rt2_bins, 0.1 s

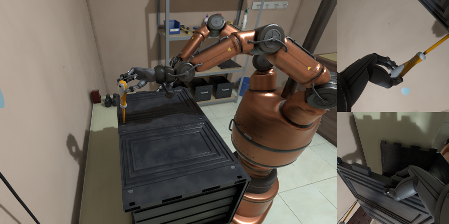R 611 -202 302, 71 70 0, 2 -1 -100, 13, tips 12 21 104, 17 47 105, 4 47 105, -11 47 103. L 777 43 495, 85 47 -24, -52 83 -20, 23, tips 12 -20 104, 21 -55 105, 5 -56 105, -8 -36 47. Camera 776 611 788, -21 -78 -59, -97 26 1

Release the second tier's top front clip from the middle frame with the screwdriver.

0 128 128 128 128 128 128 255 128 128 128 128 128 128 128 128 128 128 128 128 128 129 131 128 128 128 229 128 128 128 128 128 128 128 128 128 128 128 128
